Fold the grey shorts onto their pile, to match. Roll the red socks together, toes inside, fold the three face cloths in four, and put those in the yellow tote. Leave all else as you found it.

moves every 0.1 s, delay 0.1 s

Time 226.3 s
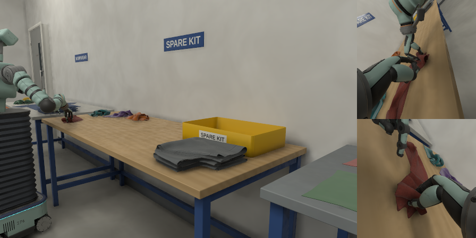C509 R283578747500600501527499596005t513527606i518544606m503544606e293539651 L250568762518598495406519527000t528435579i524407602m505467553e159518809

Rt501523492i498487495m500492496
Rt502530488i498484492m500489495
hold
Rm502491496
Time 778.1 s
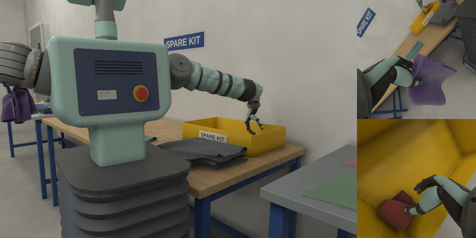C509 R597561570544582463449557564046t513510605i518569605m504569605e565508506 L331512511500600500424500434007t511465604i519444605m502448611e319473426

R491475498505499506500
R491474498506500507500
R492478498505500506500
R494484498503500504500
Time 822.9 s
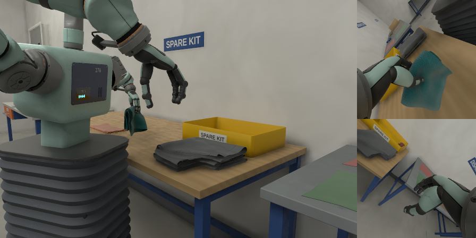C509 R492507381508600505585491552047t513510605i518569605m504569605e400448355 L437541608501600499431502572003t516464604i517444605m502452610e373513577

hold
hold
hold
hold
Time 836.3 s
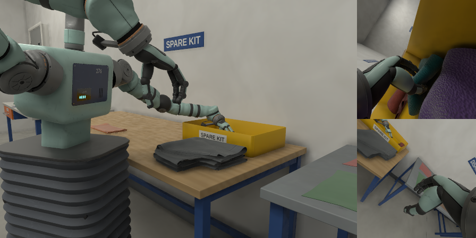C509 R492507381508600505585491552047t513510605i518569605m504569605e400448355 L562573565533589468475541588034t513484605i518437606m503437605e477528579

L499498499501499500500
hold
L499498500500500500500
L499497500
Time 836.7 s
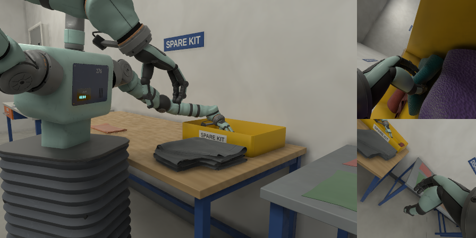C509 R492507381508600505585491552047t513510605i518569605m504569605e400448355 L562573565533589469474540588034t513484605i518437606m503437605e476528579

hold
hold
L498498501
L496497502
L495495504501500500500
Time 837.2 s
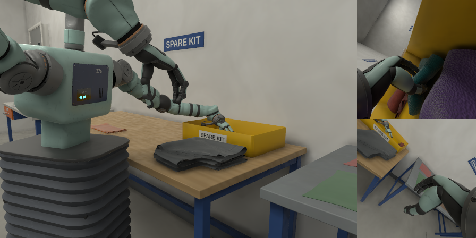C509 R492507381508600505585491552047t513510605i518569605m504569605e400448355 L562573565533589469475540588034t513484605i518437606m503437605e477528579

L494493505501500501500
L494493506501500501500
L494491505502500501500
L494489505503500502500
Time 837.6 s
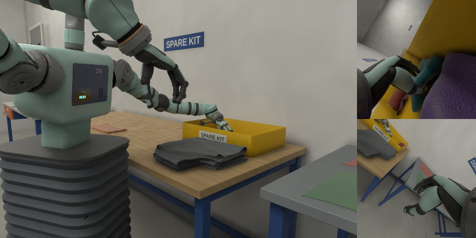C509 R492507381508600505585491552047t513510605i518569605m504569605e400448355 L560571567532590470474539588034t513484605i518437606m503437605e474527582

L494487506503500503500
L495485504504500504500
L495483503505500504500
L496480502506500505500
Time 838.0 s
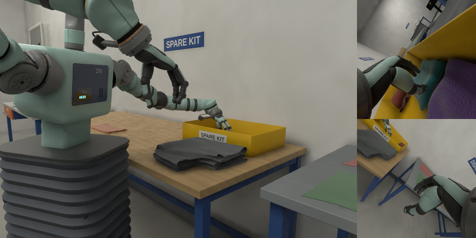C509 R492507381508600505585491552047t513510605i518569605m504569605e400448355 L558566570528593475472533590034t513484605i518437606m503437605e472524585

L497478502507499506500
L498477501507499507500
L499476500507500507500
L499475499508500506500
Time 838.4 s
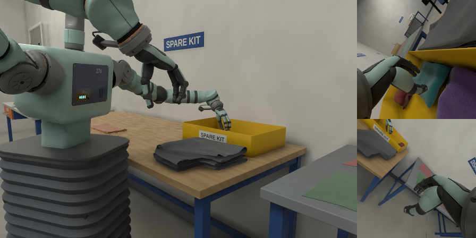C509 R492507381508600505585491552047t513510605i518569605m504569605e400448355 L557558571520597485469521593034t513484605i518437606m503437605e472517589

L498474499508499506500
L498473498508499507500
L498473496507500507500
L498476496506500505500
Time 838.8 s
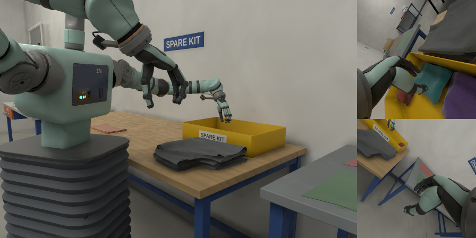C509 R492507381508600504585491552047t513510605i518569605m504569605e400448355 L556548571510599497467506594034t513484605i518437606m503437605e474507591

L498482498504500503500
L499490499502500502500
hold
hold
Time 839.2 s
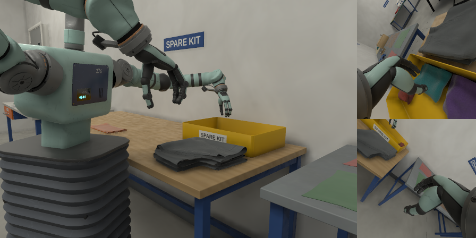C509 R492507381508600505585491552047t513510605i518569605m504569605e400448355 L556541570504600504466498594034t513484605i518437606m503437605e477502591

hold
B496502498
B488506496
B480510493
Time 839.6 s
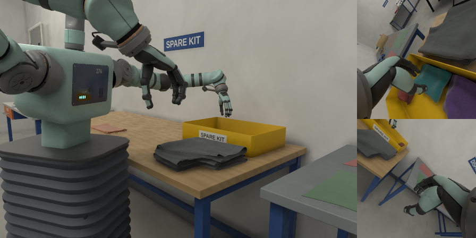C509 R491507381507600505585491552047t513510605i518569605m504569605e399448355 L556541570504600504467498594034t513484605i518437606m503437605e476502591

B472514490
B464517487
B458520485
B452524483
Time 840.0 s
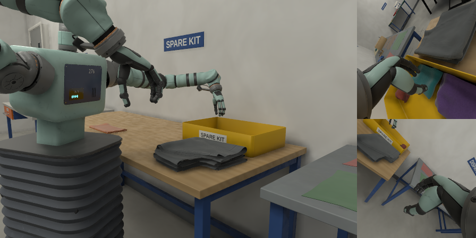C509 R479507387508600504586491549047t513510605i518569605m504569605e385448364 L549541575504600504469498595034t513484605i518437606m503437605e470501599

L499499500 B447527481
B444528480
B441529479
B439531478
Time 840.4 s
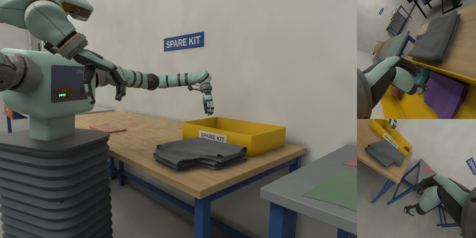C509 R453507403508600504589491544047t513510605i518569605m504569605e362448384 L535541586504600503476498597034t513484605i518437606m503437605e459502612

B438531478
B439530478
B441529479
B445528480
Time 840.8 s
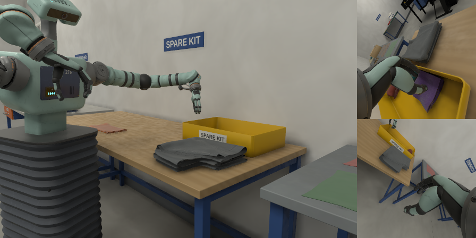C509 R427507422508600503592491538047t513510605i518569605m504569605e335448408 L520541599504600503482498598034t513484605i518437606m503437605e447502629

B449526482
B454523484
B460520486
B467516488
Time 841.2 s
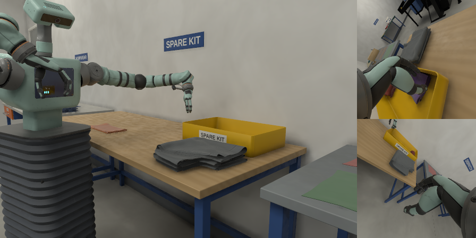C509 R407507438509600503594491533047t513510605i518569605m504569605e314448430 L510541610505600502487498599034t513484605i518437606m503437605e438502645

B474513490
B482509493
B490504497
hold
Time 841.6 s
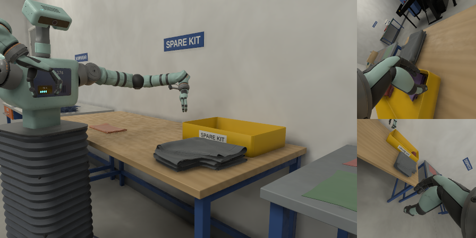C509 R398506446509600502595491530047t513510605i518569605m504569605e303448442 L505541615505600502490498599034t513484605i518437606m503437605e434502653

hold
hold
hold
hold
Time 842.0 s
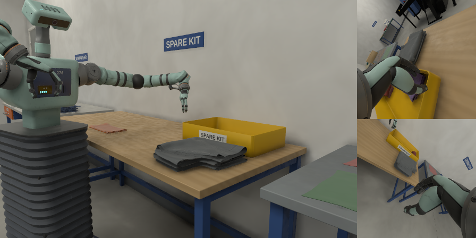C509 R398507445508600503595491530047t513510605i518569605m504569605e302448443 L506541614504600503490498599034t513484605i518437606m503437605e434502653

hold
hold
hold
hold
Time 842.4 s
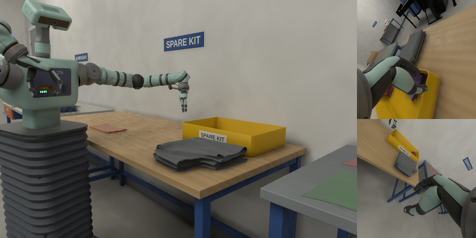C509 R398507446509600502595491530047t513510605i518569605m504569605e302448443 L505541615505600502490498599034t513484605i518437606m503437605e433502654

hold
L490498505500499500500t500505500i500495500m500495500
L480498511500497500500t500511500i500489500m500489500
L470498517499496500500t500516500i500484500m500484500
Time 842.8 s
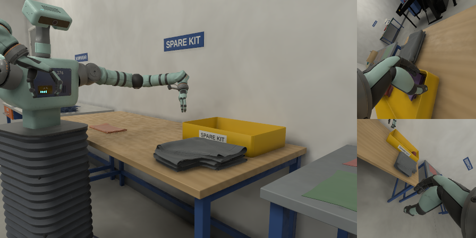C509 R398507446508600503595491530047t513510605i518569605m504569605e302448443 L503541616505600503489498599039t513486605i518435606m503435605e432501655

L463498520499495501500t500518500i500483500m500483500
L460498520499495501500t500517498i500486499m500483500
L460499520499495501500i500490498
L460499520499495502500
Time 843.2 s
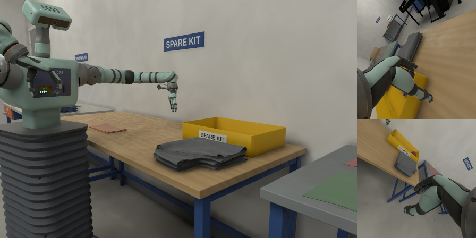C509 R398507446509600503595491530047t513510605i518569605m504569605e302448443 L487541624505600502481499598080t512507604i518415605m503414606e417495668

L460498521499495502500
L460498521499495501500
L459499522499494501500
L459499521499494502500
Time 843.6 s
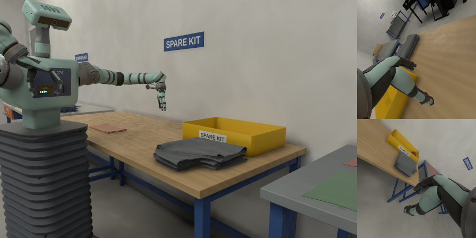C509 R398507446509600503595491530047t513510605i518569605m504569605e302448443 L470541633504600501473500596081t513510603i518411604m503410605e399498677

L460498521499495502500
L460498521499495502500
L460499520499495502500e455512502
L460499520499495501500e456520497
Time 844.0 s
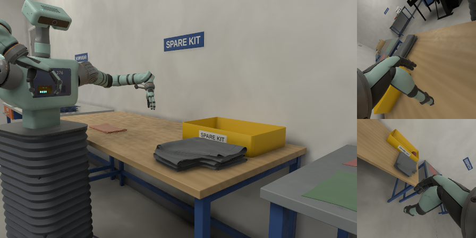C509 R398507446509600503595491530047t513510605i518569605m504569605e302448443 L453540642502600500465501594081t512510603i518411604m503410605e379501681

L460499520499495501500e457523493
L460499520499494502500e457518491
L460500521499494502500e459517488
L460500520500495501500e459513486
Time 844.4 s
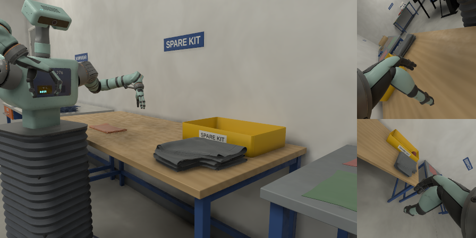C509 R398507446509600503595491530047t513510605i518569605m504569605e302448443 L436540651502600499457502590081t512510603i518411604m503410605e359510679

L460501520500496501500e462512484
L459502519500496501500e464510482
L460504519500496501500e464506481
L460505519500496501500e468508479
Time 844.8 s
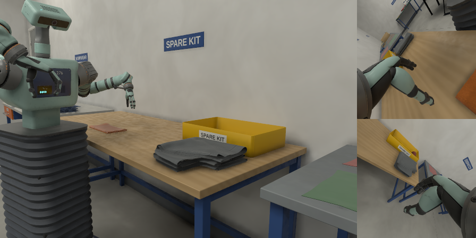C509 R398507446509600503595491530047t513510605i518569605m504569605e302449443 L419541659502600499451502587081t512510603i518411604m503410605e342515671

L460506520499495501500e470507478
L460507519499495501500e471503478
L460508519500496501500e472500478
L460509519500496501500e475498479
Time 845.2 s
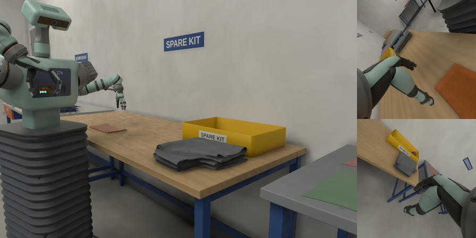C509 R398507446509600503595491530047t513510605i518569605m504569605e302448443 L401544667502600498445502583081t512510603i518411604m503410605e328518662

L460509519500496501500e477498479
L460509518500496501500
L461509517500496501500
L468508514500496500500
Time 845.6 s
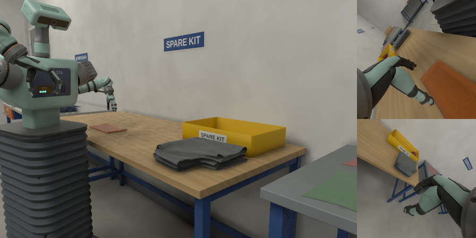C509 R397507446509600503595491530047t513510605i518569605m504569605e302448443 L384548675501600498440502580081t512510603i518411604m503410605e318517653

L478506510500497500500
L489502506
L497500502
hold
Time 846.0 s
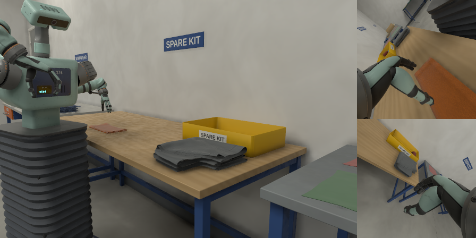C509 R397507446509600503595491530047t513510605i518569605m504569605e302448443 L376550679502600498437502577081t512510603i518411604m503410605e314516648

hold
L500499500
hold
hold
L501499501
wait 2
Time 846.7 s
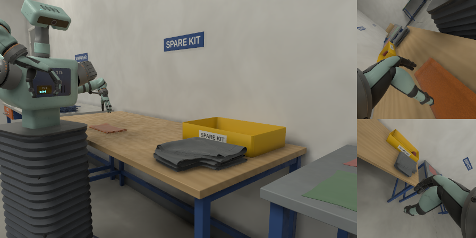C509 R397507446509600503595491530047t513510605i518569605m504569605e302448443 L376550679501600499437502578081t512510603i518411604m503410605e314516648

hold
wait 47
L500508500
L501518500500499500500e505518494
L501527499500498500500e507524491
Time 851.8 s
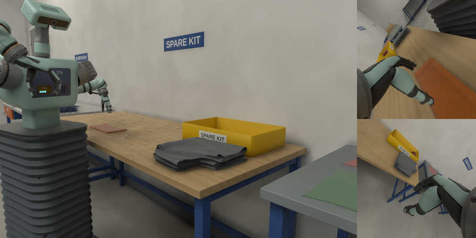C509 R397507446509600503595491530047t513510605i518569605m504569605e302448443 L376551679501600499437502578081t512510603i518411604m503410605e314517648

L501532499500498501500e508526489
L501532499500498501500
L501528500500497500500
L500523500
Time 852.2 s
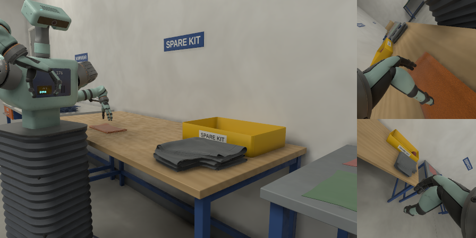C509 R397507446509600503595491530047t513510605i518569605m504569605e302449443 L376565679501600498435502576081t512510603i518411604m503410605e318528644

L500518500501498500500
L500514500
L500512500
L500510500
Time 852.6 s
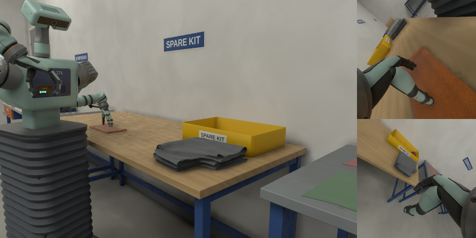C509 R397507446509600503595491530047t513510605i518569605m504569605e302449443 L376574679502600498432502574081t512510603i518411604m503410605e321533641

L501507500
L500504500
hold
hold
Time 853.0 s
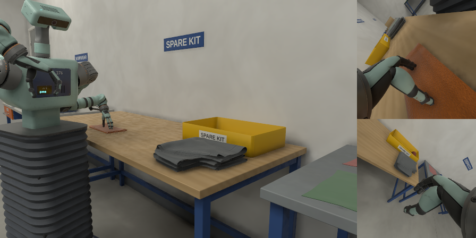C509 R397507446509600503595491530047t513510605i518569605m504569605e302449443 L376578679502600499432502574081t513510603i518411604m503410605e322535640

hold
hold
Lt501500500
hold
hold
Lt500489502i500509501m500505500
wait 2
Lt500493500i500506500m500505500
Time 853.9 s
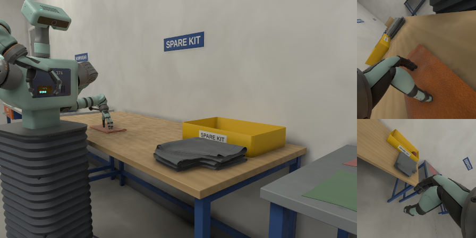C509 R397507446509600503595491530047t513510605i518569605m504569605e302449443 L376578679502600499432502574075t513504604i518418605m503414605e322535640

Lt500494500i500506500m500505500
Lt500494500i500506500m500505500
Lt500493500i500507500m500505500
Lt500493500i500507500m500505500
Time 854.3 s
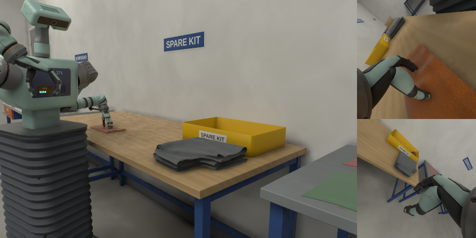C509 R397507446509600503595491530047t513510605i518569605m504569605e302449443 L376578679501600499432502574067t512500604i518423605m503418605e322535640

Lt500493500i500507500m500505500
Lt501493500i500506500m500505500
Lt501493500i500506500m500505500
Lt501493500i500506500m500505500
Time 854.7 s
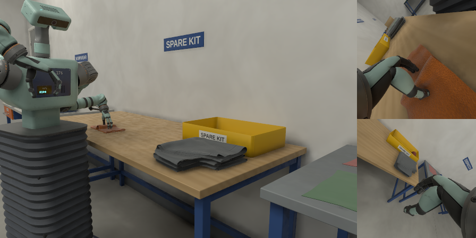C509 R397507446509600503595491530047t513510605i518569605m504569605e302449443 L376578679501600499432502574056t512495604i518430605m503423605e322535640

Lm500505500
Lt500494500i500505500m500505500
Li500505500m500505500
Lm500505500
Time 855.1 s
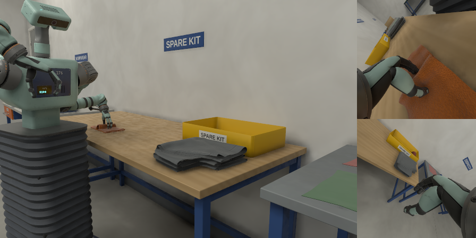C509 R397507446509600503595491530047t513510605i518569605m504569605e302449443 L376578679501600499432502574045t513489604i518435605m503429605e322535640

Lt500495500i500504500m500505500
Li500504500m500505500
Li500504500m500505500
Lt500496500i500504500m500505500
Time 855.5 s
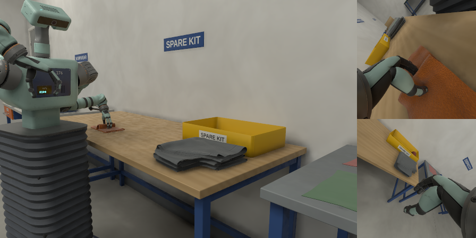C509 R397507446509600503595491530047t513510605i518569605m504569605e302449443 L376578679501600499432502574038t512487604i518439605m503434605e322535640

Lt500495500i500504500m500505500
Li500505500m500505500
Li500505500m500505500
Lt500495500i500505500m500505500
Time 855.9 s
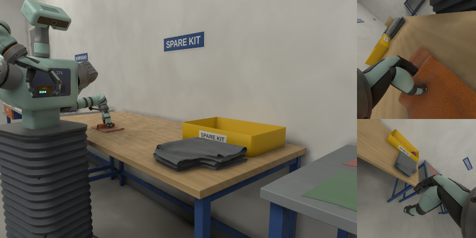C509 R397507446509600503595491530047t513510605i518569605m504569605e302449443 L376578679501600499432502574032t512485604i517443605m504439605e322535640

Li500505500m500505500
Li500506500m500505500
Lt501494500i500506500m500505500
Li500507500m500506500
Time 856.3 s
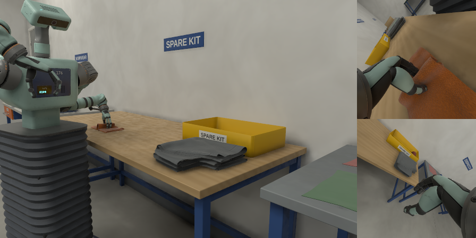C509 R397507446509600503595491530047t513510605i518569605m504569605e302449443 L376578679501600499432502574027t512484605i518447606m504443606e322535640

Lt501499500i500508499m500506500
L500502501i500509499m500507499
Li500510498m500507499
Li500505499m500507499
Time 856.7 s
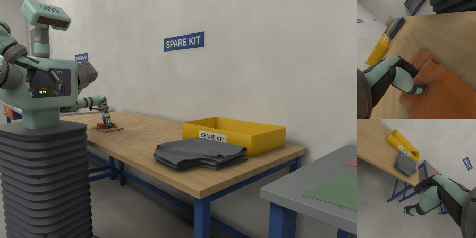C509 R397507445509600503595491530047t513510605i518569605m504569605e302449443 L377578679502600499432502574022t512485605i518452607m504448606e322535640

Li500502499m500507499
Lm500507499
Lt501489499i499507498m500504498
Lt502476494i498516494m500507496
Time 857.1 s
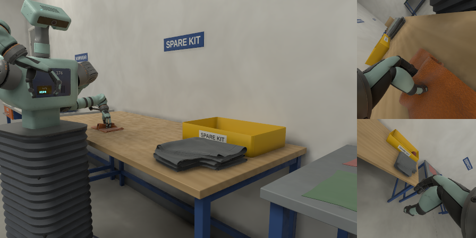C509 R397507445509600503595491530047t513510605i518569605m504569605e302449443 L377578678502600499432502574020t513486605i518455606m503451607e322535640

Lt503465488i498523489m501511494
Lt504464486i497522488m501512494
Lt504466486i496519489m501512495
Lt504466486i497520488
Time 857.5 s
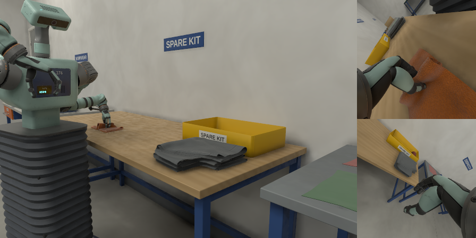C509 R397507446509600503595491530047t513510605i518569605m504569605e302449443 L376578679501600499432502574007t513479604i517462604m504457603e322535640

Lt504465485i497520487m499509496
hold
Lt504464484m498509496
hold
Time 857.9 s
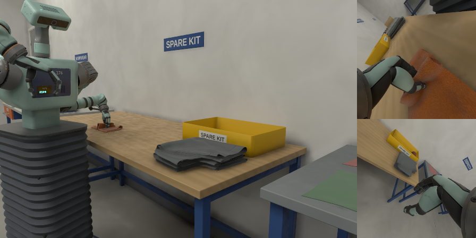C509 R397507446509600503595491530047t513510605i518569605m504569605e302449443 L376578679501600499432502574005t513478604i518462604m506459603e322535640

hold
hold
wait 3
Lm502509496
hold
